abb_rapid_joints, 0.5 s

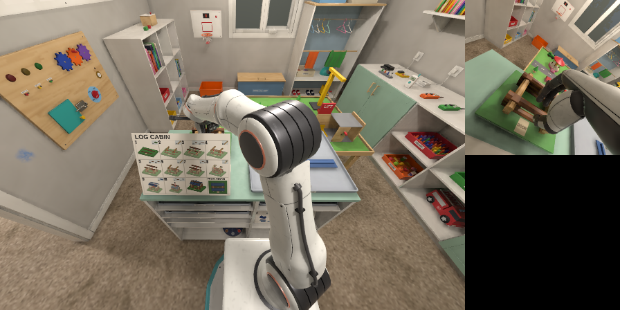R joints -31 22 95 -46 42 46, 669 305 124, 1 0 -100, 100 -3 1, 32, tips 21 40 177, 34 93 178, 9 93 178, -14 58 93, -30 55 85. Torso joints 427. Base. Head 0 48. Camera 21 158 692, 67 0 -74, 0 -100 0
MoveAbsJ [-31.4,21.7,94.6,-45.6,42.0,45.8], vmax, fine, tool0;
g_MoveTo 31.9;
Set_thumb [21.2,40.1,176.7];
Set_index [34.1,93.2,177.9];
Set_middle [9.2,93.4,177.8];
Set_ring [-13.7,57.5,93.0];
Set_little [-30.0,55.5,84.7];
Set_torso [426.9];
Set_base [0.0,0.0,0.0];
Set_head [0.0,47.9];

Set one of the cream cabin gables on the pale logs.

MoveAbsJ [-21.2,15.8,100.8,-37.5,36.4,34.2], vmax, fine, tool0;
g_MoveTo 32.0;
Set_thumb [21.4,39.9,176.7];
Set_index [34.1,93.3,177.9];
Set_middle [9.2,93.5,177.8];
Set_ring [-13.7,57.6,94.1];
Set_little [-29.6,55.5,84.7];
Set_base [-0.1,0.0,0.0];
Set_head [-0.1,47.9];
